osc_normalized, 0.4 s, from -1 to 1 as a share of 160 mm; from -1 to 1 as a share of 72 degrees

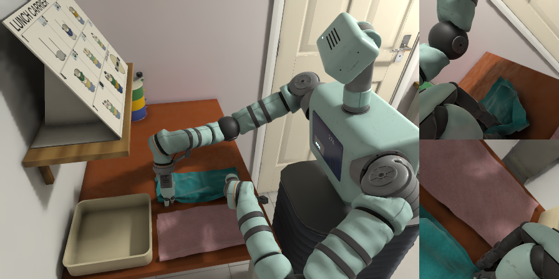R 586 -43 19, 2 -28 -96, 2 96 -28, 0, tips 13 31 105, 18 44 106, 3 43 106. L 383 -56 19, 2 -30 -95, -3 95 -30, 1, tips 12 -29 105, 18 -41 105, 3 -43 106. Base. Camera 551 629 753, -11 -80 -59, -99 13 1

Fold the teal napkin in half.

[0.002, -0.001, 0.002, 0.000, 0.000, 0.000, 0.10, 0.000, -0.059, 0.001, -0.001, 0.064, -0.007, -0.001, 0.073, -0.007, 0.001, 0.002, 0.002, 0.000, 0.000, 0.000, 0.11, 0.000, 0.052, 0.004, 0.001, -0.069, -0.007, 0.006, -0.066, -0.007, 0.000, 0.000, 0.000]
